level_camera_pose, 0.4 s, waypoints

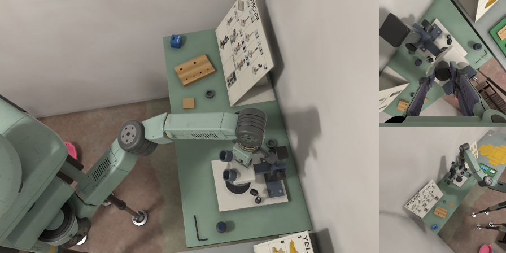R 79 1011 350, 1 100 0, -62 1 -79, 30. Base. Camera 1295, -9 90 42, 100 10 0
R520753337501600500438501421030 B500500500

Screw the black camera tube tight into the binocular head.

R520753337501600500400501493020
